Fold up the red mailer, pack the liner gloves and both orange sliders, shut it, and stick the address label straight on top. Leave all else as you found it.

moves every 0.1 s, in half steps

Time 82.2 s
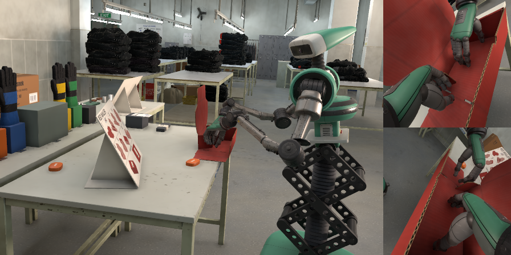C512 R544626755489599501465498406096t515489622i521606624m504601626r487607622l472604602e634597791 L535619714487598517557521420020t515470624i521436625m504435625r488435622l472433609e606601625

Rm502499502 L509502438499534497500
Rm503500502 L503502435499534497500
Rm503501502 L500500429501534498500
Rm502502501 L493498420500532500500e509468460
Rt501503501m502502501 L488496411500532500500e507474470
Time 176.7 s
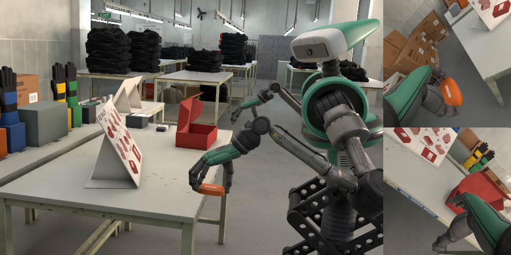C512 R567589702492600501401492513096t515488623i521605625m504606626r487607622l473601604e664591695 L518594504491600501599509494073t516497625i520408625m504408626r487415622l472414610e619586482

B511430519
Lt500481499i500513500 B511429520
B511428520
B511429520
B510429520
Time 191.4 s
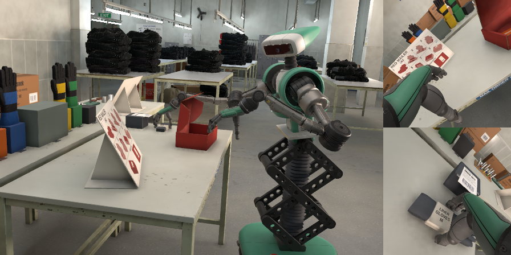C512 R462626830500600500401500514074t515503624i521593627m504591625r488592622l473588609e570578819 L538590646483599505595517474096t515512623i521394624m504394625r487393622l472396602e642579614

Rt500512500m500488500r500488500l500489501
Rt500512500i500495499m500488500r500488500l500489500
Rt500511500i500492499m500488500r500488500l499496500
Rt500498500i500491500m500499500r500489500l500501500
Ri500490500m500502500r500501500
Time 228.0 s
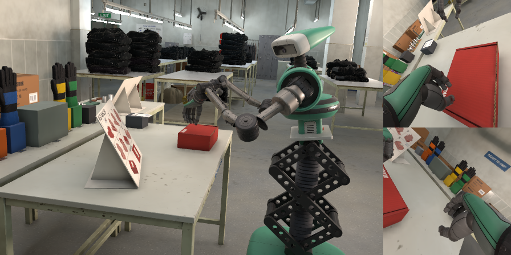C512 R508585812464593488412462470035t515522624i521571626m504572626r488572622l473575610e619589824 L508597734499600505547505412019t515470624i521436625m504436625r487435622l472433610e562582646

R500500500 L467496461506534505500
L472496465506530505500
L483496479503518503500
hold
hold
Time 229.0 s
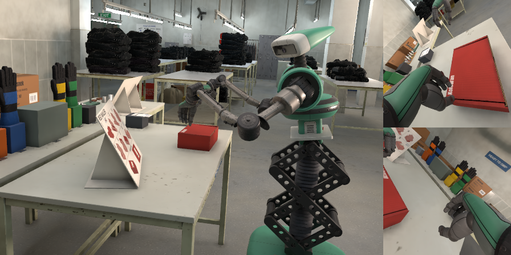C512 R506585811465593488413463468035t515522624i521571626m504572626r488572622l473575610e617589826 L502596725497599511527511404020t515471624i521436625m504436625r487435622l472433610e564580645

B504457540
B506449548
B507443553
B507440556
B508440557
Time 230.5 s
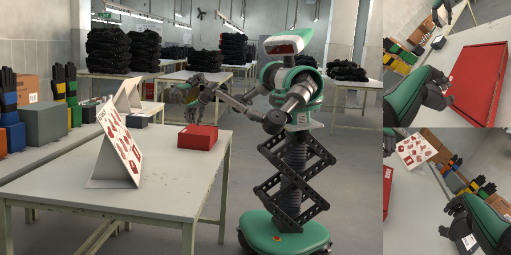C512 R483585811472593475430463439035t515522624i521571626m504572626r488572622l473575610e581589865 L509596730494599509560511421020t515471624i521436625m504436625r487435622l472433610e597580676

hold
hold
hold
hold
hold
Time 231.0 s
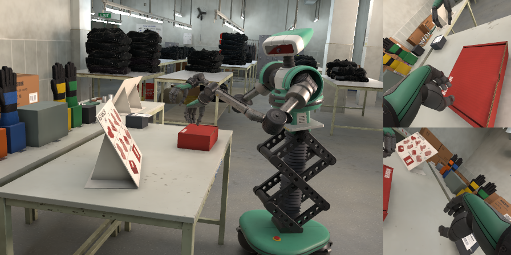C512 R483585812472593475430462439035t515522624i521571626m504572626r488572622l473575610e581589865 L509596730494599508560510421020t515471624i521436625m504436625r487435622l472433610e597580677

R497504503500504500500
R490512508501510498500
R483522514500520496500
R475530521501528494500
R467538529503534495500
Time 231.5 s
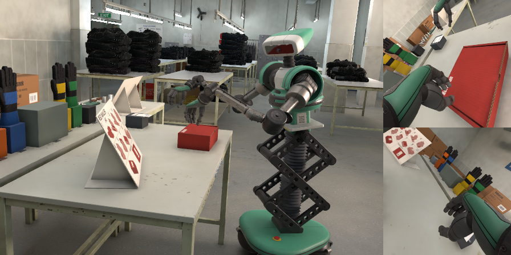C512 R479589815471594480421465449035t515522624i521571626m504572626r488572622l473575610e581590864 L509596730494599508560510421020t515471624i521436625m504436625r487435622l472433610e597580677

R462544535503542497500
R460546539502546501500e505510494
R460546543502550505500e506508496
R460544548502550510500e508510493
R463540547502548514500e508514488
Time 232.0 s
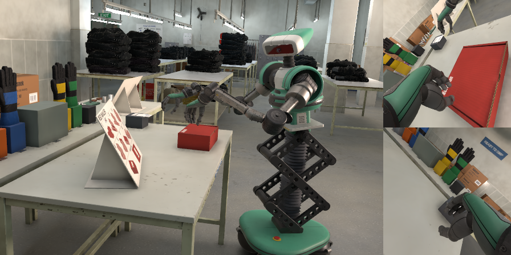C512 R468602827465593495408464485035t515522624i521571626m504572626r488572622l473575610e583592862 L509596730494599508560510421020t515471624i521436625m504436625r487435622l472433610e597580676

R467534542504544520500e508514488
R471526535504540526500e508514488
R476518529504534530500e510514487
R481516518504526530500e510514487
R484508506504516530500e508512488
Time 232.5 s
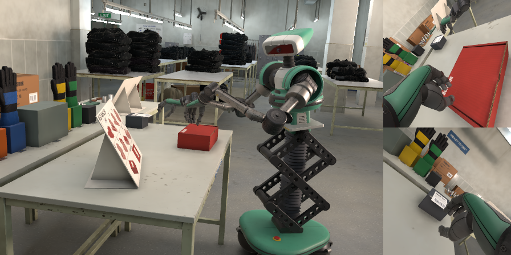C512 R460608836445583512418444514035t515522624i521571626m504572626r488572622l473575610e585596859 L509596730494599508560510421020t515471624i521436625m504436625r487435622l472433610e597580676

R488506497504510528500e508512488
R493506490504506526500e507510490
R496504485503502523500e507510490
R499502484502498519500e506508492
R500504485502496514500e505506494
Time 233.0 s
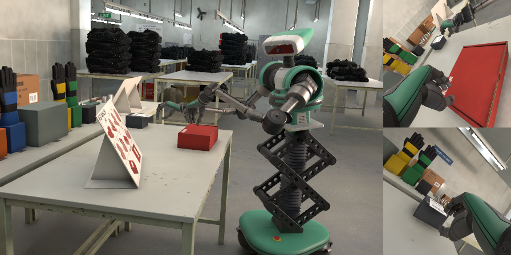C512 R458609833429568517433427515035t515522624i521571626m504572626r488572622l473575610e586598856 L509596730494599508560510421020t515471624i521436625m504436625r487435622l472433610e597580676

R501502487502496510500e503504497
R500502491501498507500e501502498
Re501502498
hold
hold
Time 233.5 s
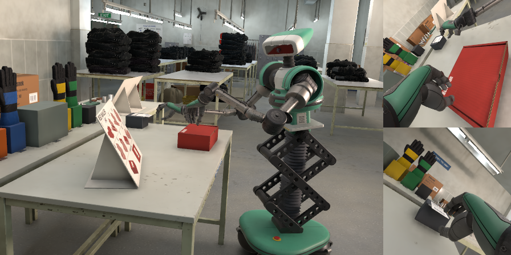C512 R457609832425564516437423514035t515522624i521571626m504572626r488572622l473575610e587599856 L509596730494599508560510421020t515471624i521436625m504436625r487435622l472433610e597580676

hold
hold
R502500501
hold
R502498501
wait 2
R483504503
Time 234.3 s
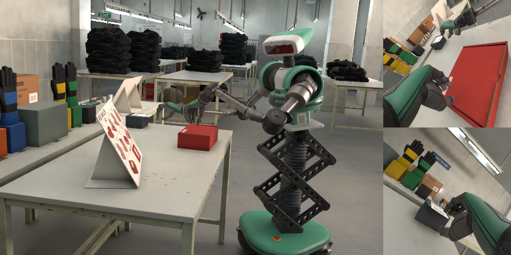C512 R457609832425564516437423514035t515522624i521571626m504572626r488572622l473575610e587599856 L509596730494599508560510421020t515471624i521436625m504436625r487435622l472433610e597580676

R466508506
R460508506
R462508507
R462506507
R461504508
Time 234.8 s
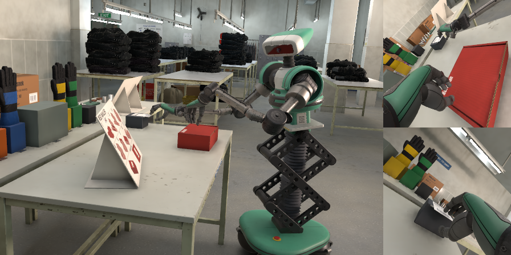C512 R447612834425564516437423513035t515522624i521571626m504572626r488572622l473575610e580596850 L509596730494599508560510421020t515471624i521436625m504436625r487435622l472433610e597580676

R461502508
R464500507
R476498504
hold
hold
hold
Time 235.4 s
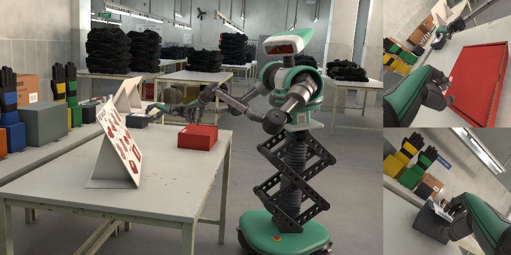C512 R440612835425564516437423513035t515522624i521571626m504572626r488572622l473575610e574591845 L509596730494599508560510421020t515471624i521436625m504436625r487435622l472433610e597580676

Rt500503500i500496500m500496500r500497500l500498500
Rt500505500i500493500m500494500r500494500l500496500
hold
Rt500504500i500493499m500494499r500494500l500496500
Rt500504500i500493499m500494499r500494500l500495500
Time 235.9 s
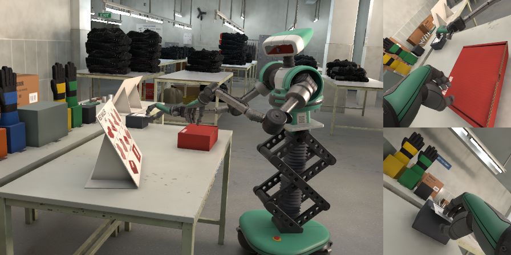C512 R440612835425564516437423513022t515527624i521563625m504565625r488565622l473570610e574591846 L509596730494599508560510421020t515471624i521436625m504436625r487435622l472433610e597580676

Rt500504500i500494500m500494500r500494500l500495500
Rt500504500i500496500m500495500r500494500l500494500
Rt500504500i500501500m500495500r500494500l500494500
Rt500504500m500501500r500494500l500494500
Rt500504500r500494500l500494500
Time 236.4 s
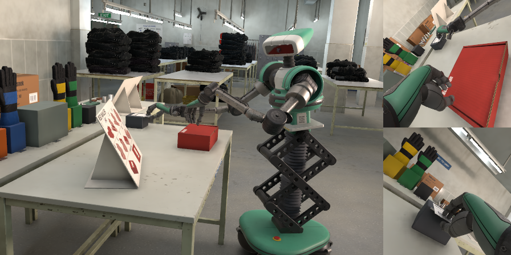C512 R440612835425564516437423513013t515533624i521561625m504560626r488556622l473561610e574591846 L509596730494599508560510421020t515471624i521436625m504436625r487435622l472433610e597580676

Rt500505500r500494500l500494500
Rt500505500r500499499l500494500
Rt500505500l500495500
Rt500505500
Rt500505500
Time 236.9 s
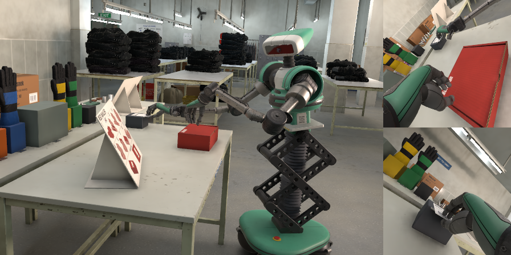C512 R440612835425564516437423513008t515538625i521561625m504562626r487557622l473554610e574591846 L509596730494599508560510421020t515471624i521436625m504436625r487435622l472433610e597580676

Rm500499500
Rt500507497i500497499m500498499l500504500
Ri500496499m500497499
hold
Rt500505498
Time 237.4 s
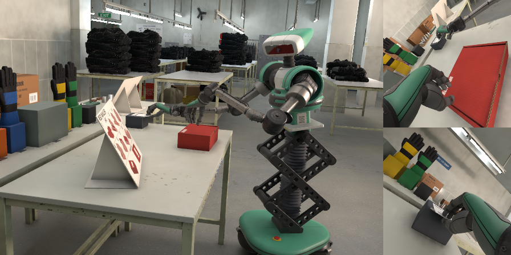C512 R440611835425564516437423513003t515542623i521559625m504561625r488557622l473557610e574591846 L509596730494599508560511421020t515471624i521436625m504436625r487435622l472433610e597580676

hold
Rt501506498i500497499
Rt501507498m500497499
Rt501508498i500496499
Rt501509497i500495499m500496499
Rt501509497r500497499
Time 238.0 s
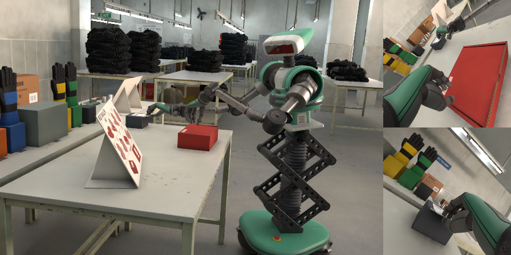C512 R440611835425564516438423513001t515543623i521559625m504560625r487557622l473558610e574591846 L510596730494599508560511421020t515471624i521436625m504436625r487435622l472433610e597580676

Rt501510496i499494498m501495498l500499500
Rt501510496i499493498
Rt501511496m500494498r501496498
Rt501512495i500492497m500494498
R500502500
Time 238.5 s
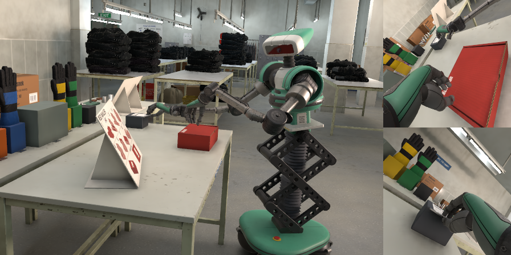C512 R440611835425564516438423513000t515544623i521558625m504560625r488557622l473557610e574591846 L510596730494599508560511421020t515471624i521436625m504436625r487435622l472433610e597580676

R503488499499500502500r500497499
R507470499500500504500t501511496
R510456498501500507500t501510496
R510448498501500507500
R507450499500500504500i499493497e502496519
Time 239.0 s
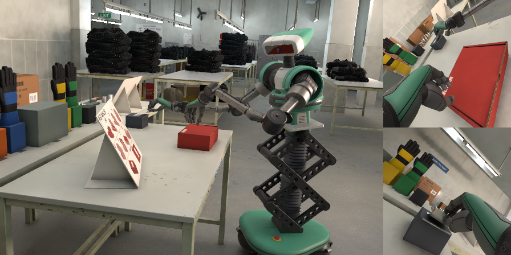C512 R442601834422560516441420513000t515547622i521558624m504558625r488554621l473557610e575592848 L510596730494599508560511421020t515471624i521436625m504436625r487435622l472433610e597580676

R504450500501500503500i499492497e500492520
R504440502499500497500e495486520
R503428499498500490500t501508497e487476523
R503420499497500488500
R503426499497500488500
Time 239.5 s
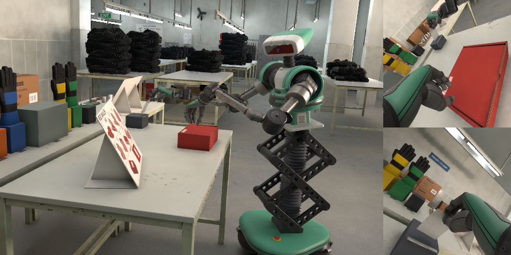C512 R443584834426565516437424514000t515546622i521557624m504558625r488554621l473557610e573587854 L509596730494599508560510421020t515471624i521436625m504436625r487435622l472433610e597580676

R501454498
R500484500500500496500
R500500500
hold
R507500494501500503500 L498500499500502500500
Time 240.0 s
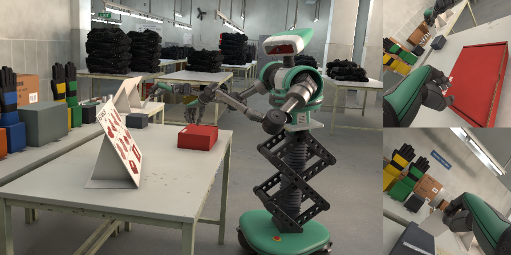C512 R443580834428567516434426514000t515546622i521557624m504558625r488554621l473557610e571584855 L509596730494599508560510421020t515471624i521436625m504436625r487435622l472433610e597580676

R534500465502508505500 L489500495500514500500
R563498434504516511500 L480500491500528500500
R577496419505520513500e526544463 L475498486500534500500
R581496416505522513500e523538460 L475498486500536500500
R580496418503522512500 L475498488500536500500
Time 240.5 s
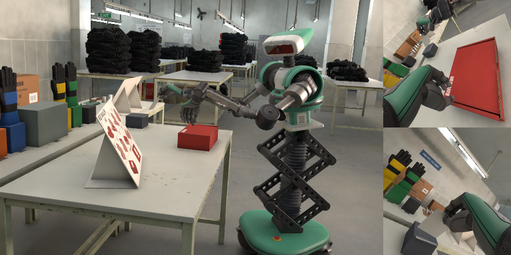C512 R460579817425559529445419520000t515546622i521557624m504558625r488554621l473557610e577593848 L504596727496599510537510407020t515471624i521436625m504436625r487435622l472433610e589576681

R581498419503520512500 L478500490500532500500
R581498419504516511500 L487500494500520500500
R582498417504512511500e516518457
R582498417505508509500e505506474 L500498500
R581498419504504506500e504504478
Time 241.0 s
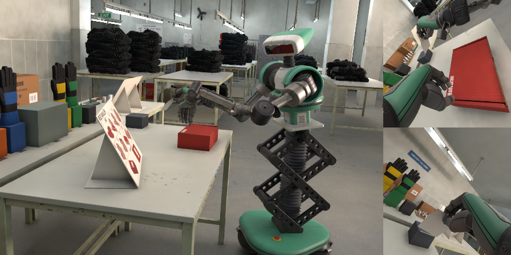C512 R481579796423551539455414523000t515546622i521557624m504558625r488554621l473557610e581599837 L501596726498599510525510404020t515471624i521436625m504436625r487435622l472433610e584572685

R579500420502500505500
R579500420502500505500
R581500420504500506500
R581502420506498507500t501507497m500496497
R581512420507490514500
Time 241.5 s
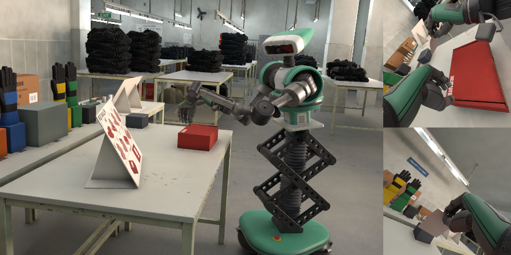C512 R502579775420544540460410519000t515546622i521557624m504557624r488554621l473557610e585602827 L501596726498599510525510404020t515471624i521436625m504436625r487435622l472433610e584572685

R582522423508484521500e521512492
R580528427509480524500e518512499
R577530428509480524500e517510497
R578532426509478524500
R574528431509480524500
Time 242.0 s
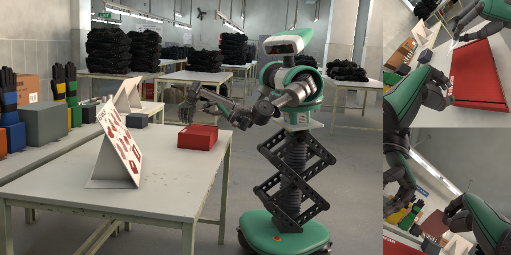C512 R523585754406522526479403506000t515546622i520557624m504557624r488554621l473557610e591606825 L501596726498599510525510404020t515471624i521436625m504436625r487435622l472433610e584572685

R547518456506486516500
R516506483
hold
hold
hold
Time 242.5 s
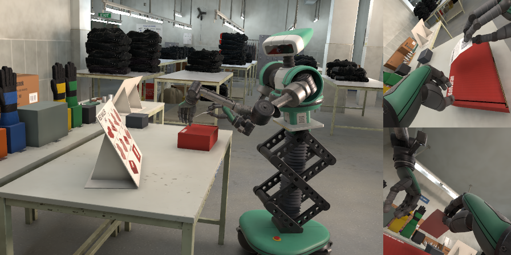C512 R527586750404517523483402504000t515546622i520557624m504557624r488554621l473557610e592606823 L501596726498599510525510404020t515471624i521436625m504436625r487435622l472433610e584572685

R499516502
R497532501500502500500
R497540501
R498540499
R500540500
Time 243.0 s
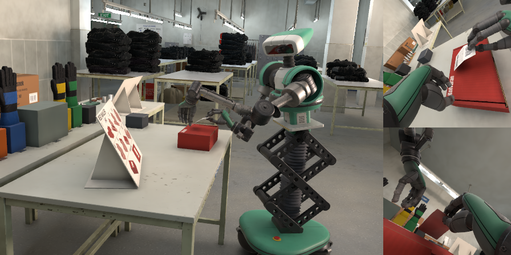C512 R527595750404517523483401504000t515546622i520557624m504557624r488554621l473557610e593607823 L501596726498599510525510404020t515471624i521436625m504436625r487435622l472433610e584572685

R500540500
R500540500
R500536500i500492497m500497499
R500522500
R502508501
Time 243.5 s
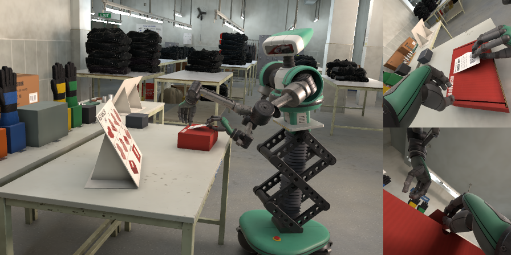C512 R527604750404517523483401504000t515546622i521557624m504557624r488554621l473557610e595607821 L501596726498599510525510404020t515471624i521436625m504436625r487435622l472433610e584572685

hold
hold
R500496500t500505498i500494498 L506504529497506501500
R498492499t500502500i500498500m500499500 L514508561494512499500
R499490502t500499500i500501500m500501500r500501500l500501500 L516510576492516498500
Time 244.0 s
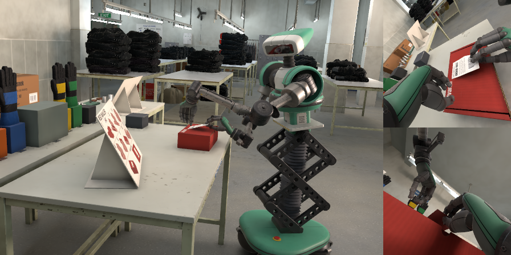C512 R527603750404517523483402504000t515546623i521557625m504558624r488554621l473557610e595607821 L503597734499600507520507402020t515471624i521436625m504436625r487435622l472433610e583573687

R499492502t500499500i500502500m500502500r500502500l500502500 L517508574494516499500
R500496500t500498500i500502500m500502500r500503500l500503500 L518508572494516499500
Rt500497500i500503500m500503500r500503500l500503500 L518510572494514499500
Rt500496500m500503500r500503500l500504500 L515510573494514499500
Rt500496500i500501500m500501500 L515512568494514499500
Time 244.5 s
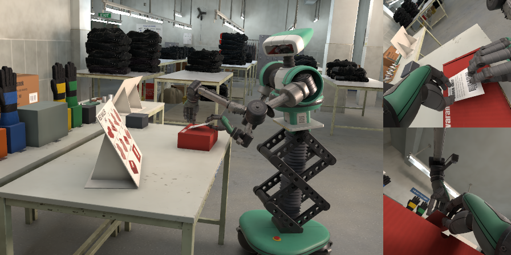C512 R527602750404517523483402504004t515542623i521561625m504561624r488558621l473561610e595607822 L507600753500600501506501400020t515471624i521436625m504436625r487435622l472433610e579574696

Ri500498500m500499500r500502500 L514522542496510500500
Rt500498500r500501500 L511532514
L510540498
L509538495
L505524498
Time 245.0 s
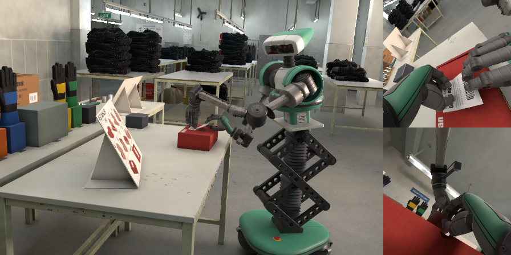C512 R527602750404517523483401504005t515539623i521559625m504560624r488559621l473562610e595607822 L510607757499600501503501400020t514471624i521436625m504436625r487435622l472433610e580577698

hold
Rt500502500 L501518498499500497500
hold
hold
Rt500502499 Lt502500500
hold
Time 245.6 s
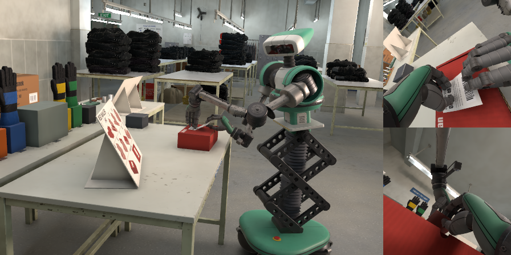C512 R527602750404517523483402504004t515540623i521559625m504560624r488559621l473562610e595607822 L510607757499600500503500400020t514471624i521436625m504436625r487435622l472433610e580577698

Lm500499501
Li501499501
R498500499
Li500498501
Lt502499501m500498501
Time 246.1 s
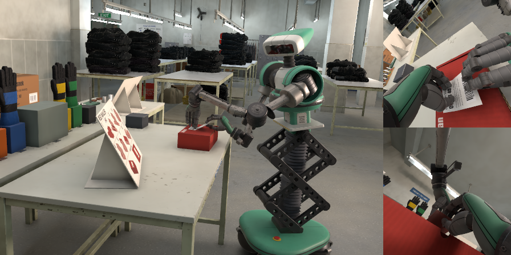C512 R527602750404517523483401504003t515541622i521559625m504560624r488559621l473562610e595607822 L510607757499600501503501400020t514471624i521437625m504437625r487435622l472433610e580577698

hold
R503500499t500502500
R505500498 Lt503499500
R508500497 Li500498500
R508498497
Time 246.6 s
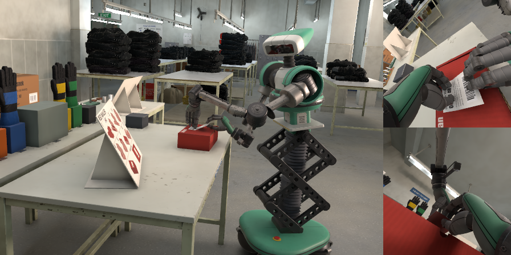C512 R528602750404517523483402504005t515539624i521559625m504560624r488559621l473562610e595608821 L510606757499600500503500400019t515471625i521436625m504436625r487435622l472433610e580577698

R510498498 Li500497500m500498501
R512498497
R518500495t500495500i500502500m500501500r500502500l500503500 Lt503500500
R523500493t500492502m500502501r500503501
R526500492t500491502i500503501
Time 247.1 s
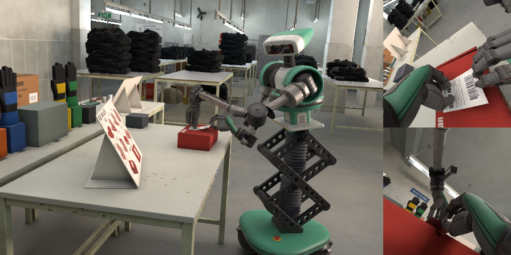C512 R533602749404517523483402504009t515537624i521560625m504561625r488561621l473565610e597608821 L510607757499600500503500400020t515471624i521435625m504436625r487435622l472433610e580577698

R528500493t500494501e504502495 Li500499501
R527500495r500501500
R522500495t500498500
R515500496 Lt503500500
Lm499497501
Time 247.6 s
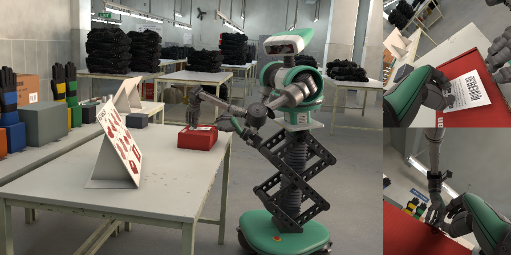C512 R539602748404517523483401504015t515532624i521562626m504562625r488563621l473565610e599609820 L510606757499600501503501400020t516471624i521436625m504436625r487435622l472433610e580577698

hold
hold
Lm500497501
R500498504499502497500t500497500i500503500m500503500r500503500l500502500 L503516497
R507488532496508489500t500491500i500508500m500509500r500508500l500508500 L511498496t501500501
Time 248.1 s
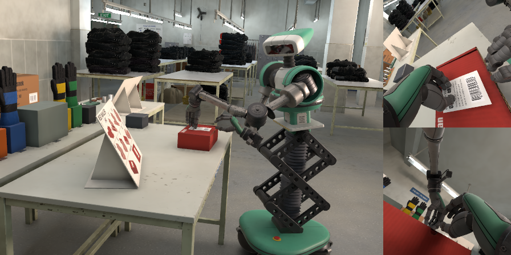C512 R539601749405519524482402505018t515531624i521563625m504563625r488564621l473566610e599609820 L510606757499600501503501400020t516471624i521435626m504435625r487435622l472433610e580577698

R518478561494514480500t500486500i500514500m500514500r500511500l500511500 L520480494
R526472578492516474500t500483500i500517500m500516500r500512500l500513500 L535478492498498499500t499500500i501500500e516502470
R527470581492514474500t500482500i500518500m500518500r500514501l500518499 L544490490i500501499m500502499
R522470587493504477500t500482500i500518500m500518500r500517501l499519497 L535516492t498500499
R513470596495494478500t500481500i500518500m501518500r500520500l499518495e538506595 L515534496
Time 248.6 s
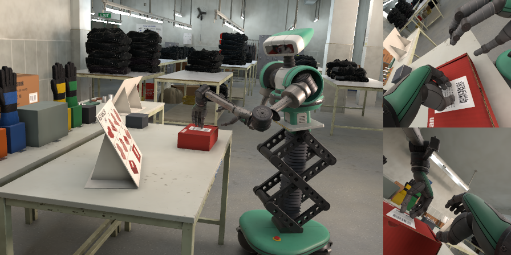C512 R545596768413540531463408513063t515508624i521586626m503586625r488583622l473589609e605612834 L518605755500600500504500400021t516471624i521435625m504435625r487435622l472433610e585580692

R508472603496488480500t500482499i500518499m501518500r500519499l499514494e541498607 L503528499t499500500
R509472601496486480500t500485499i500513499m500515500r500515499l500511495e530484611 L503510499
R501482589496486480500i500508499l500506497 L508494497t500496499i500501500
R490498570493486481500r500506500 L515478496t501490497i500504499m500502499
R471522553493486481500 L530476492t500501500i500500501m501500500
